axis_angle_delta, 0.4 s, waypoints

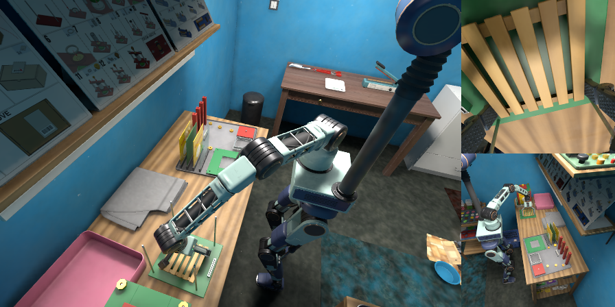R 421 386 16, -3 -38 -93, 100 -5 -2, 138. Base. Camera 209 768 928, 16 -71 -68, -96 -28 7

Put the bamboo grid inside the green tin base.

position: -0.8 -0.1 -0.5; rotation: 0.01 1.00 0.10 7.1
base: 0.0 0.0 0.0
